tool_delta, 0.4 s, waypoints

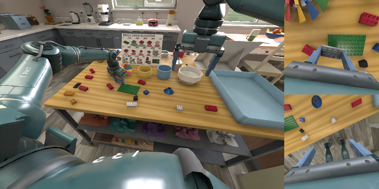R 181 184 331, 0 100 0, 93 0 -37, 110. L -170 427 595, 8 99 15, 87 0 -49, 62. Base. Head 22 44. Camera 1299, 0 69 72, 100 0 0

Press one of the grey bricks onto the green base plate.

R500500500 L526533518504501480490
